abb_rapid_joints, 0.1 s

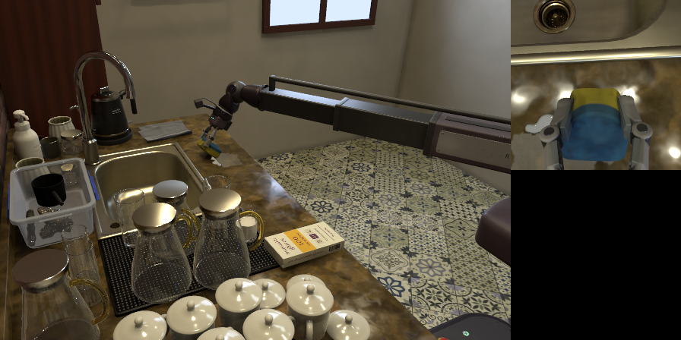R joints -34 232 232 33 -70 118, 835 644 853, -1 62 -79, 100 0 -1, 37. Torso joints 507. Camera -418 1051 1454, 79 -38 -48, -42 -91 1
MoveAbsJ [-33.7,232.3,232.3,33.1,-70.3,117.9], vmax, fine, tool0;
g_MoveTo 37.4;
Set_torso [507.2];

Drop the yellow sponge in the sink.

MoveAbsJ [-34.0,236.1,236.1,33.0,-69.9,118.1], vmax, fine, tool0;
g_MoveTo 36.0;
